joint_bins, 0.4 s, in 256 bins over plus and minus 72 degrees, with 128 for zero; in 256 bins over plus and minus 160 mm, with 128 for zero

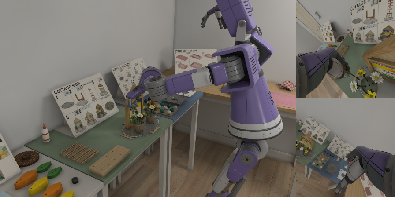R joints 136 82 -63 109 -82 113 -152, 301 -383 588, 0 0 -100, 100 0 0, 96, tips 15 -12 123, 21 106 124, 4 106 125, -13 107 122. L joints 82 29 -82 89 39 -102 111, 536 164 180, 0 -1 -100, -57 -82 1, 3, tips 14 -35 126, 23 -53 125, 4 -55 127, -10 -40 66. Torso joints 520. Base. Camera -223 1258 799, 48 -79 -39, -86 -52 0

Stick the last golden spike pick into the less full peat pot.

128 128 128 128 128 128 128 255 128 128 128 128 128 128 128 128 128 128 128 128 128 113 129 114 129 121 138 0 129 122 125 128 128 128 127 128 126 128 128 128 128 128 128 128
